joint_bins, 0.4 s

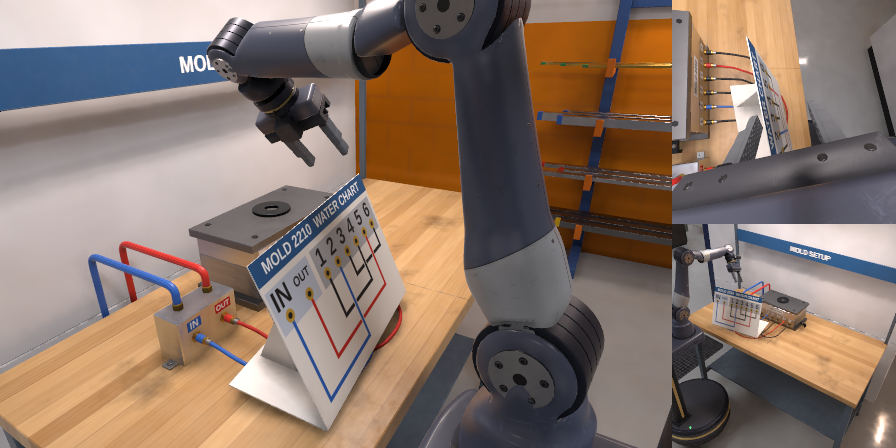R joints 7 23 69 -39 98 67, 455 -186 399, -23 -60 -76, -92 -12 37, 60. Torso joints 588. Base. Camera 30 456 588, 49 -78 -39, -85 -53 -3

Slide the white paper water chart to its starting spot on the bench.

129 123 125 127 134 122 138 128 128 128 128
